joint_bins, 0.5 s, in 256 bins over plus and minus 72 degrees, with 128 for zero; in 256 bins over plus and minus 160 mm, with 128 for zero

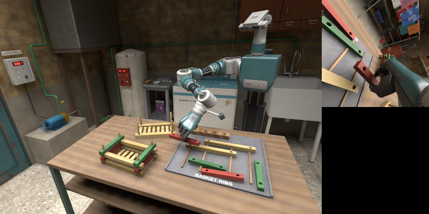R joints 83 35 -93 90 40 -78 49, 659 -161 950, 4 -43 -90, 100 8 0, 8, tips 15 30 124, 15 62 125, 7 43 66, -9 40 59, -20 39 54. Torso joints 708. Base. Camera 1298 237 1427, -71 -60 -38, -62 78 -6

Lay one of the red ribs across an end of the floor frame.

128 139 133 119 130 116 136 0 128 128 128 128 128 128 128 128 128 128 128 128 128 128 128 135 128 128 128
